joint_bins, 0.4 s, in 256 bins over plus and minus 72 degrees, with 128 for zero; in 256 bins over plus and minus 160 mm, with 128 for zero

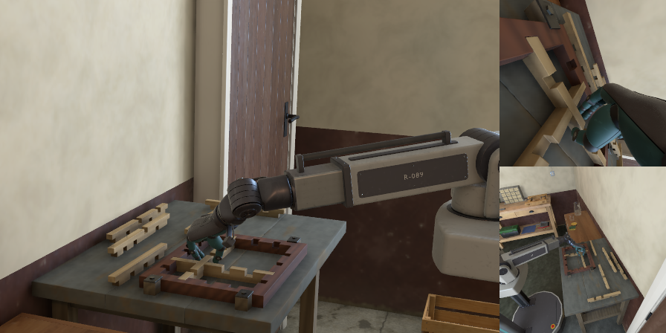R joints -32 81 92 -46 -63 34, 650 220 28, 5 -49 -87, 100 5 2, 24, tips 15 28 122, 24 67 123, 7 67 123, -8 28 65, -17 31 57. Torso joints 656. Base. Camera -1 1703 614, 34 -91 -22, -93 -35 3

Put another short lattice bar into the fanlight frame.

135 138 121 135 121 127 79 128 126 128 128 130 128 127 130 128 127 130 134 128 128 133 128 128 128 128
